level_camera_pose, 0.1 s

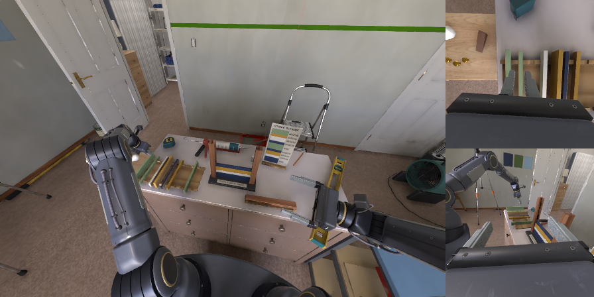R 214 428 246, -87 7 48, 46 -18 87, 110. L -446 628 630, 11 93 35, 96 0 -29, 19. Base. Camera 739, 0 68 73, 100 0 0
R554607312413507548546482587110 L389657407511593535596500471019 B500500500

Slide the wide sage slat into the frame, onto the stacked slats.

L383662409508593536598500478019
